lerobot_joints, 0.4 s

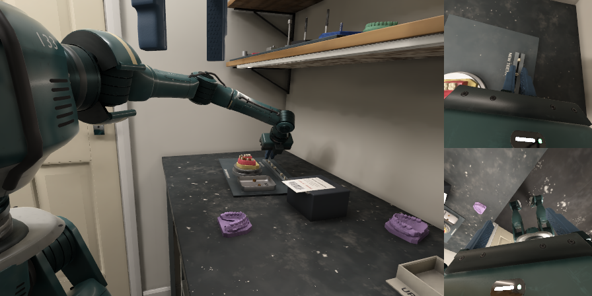R joints 128 7 -89 86 -52 97 -98, 350 46 374, 0 0 -100, 0 -100 0, 110. L joints 71 81 -96 55 60 -75 106, 280 800 52, -33 56 -76, 86 50 0, 12. Torso joints 384. Base. Camera 482 -192 340, -37 90 -25, 92 38 1
{"right_j1.pos": 128.3, "right_j2.pos": 6.8, "right_j3.pos": -89.1, "right_j4.pos": 86.2, "right_j5.pos": -52.3, "right_j6.pos": 97.2, "right_j7.pos": -97.8, "right_grip.pos": 100, "left_j1.pos": 71.1, "left_j2.pos": 81.5, "left_j3.pos": -95.9, "left_j4.pos": 55.3, "left_j5.pos": 59.8, "left_j6.pos": -75.1, "left_j7.pos": 105.6, "left_grip.pos": 11, "t1.pos": 384.3, "forward.pos": 0.0, "left.pos": 0.0, "turn_left.pos": 0.0}

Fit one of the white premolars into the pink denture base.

{"right_j1.pos": 128.3, "right_j2.pos": 6.8, "right_j3.pos": -89.1, "right_j4.pos": 86.1, "right_j5.pos": -52.3, "right_j6.pos": 97.2, "right_j7.pos": -97.8, "right_grip.pos": 100, "left_j1.pos": 70.7, "left_j2.pos": 80.9, "left_j3.pos": -96.0, "left_j4.pos": 54.1, "left_j5.pos": 60.0, "left_j6.pos": -74.4, "left_j7.pos": 105.4, "left_grip.pos": 11, "t1.pos": 384.3, "forward.pos": -0.1, "left.pos": 0.0, "turn_left.pos": 0.0}
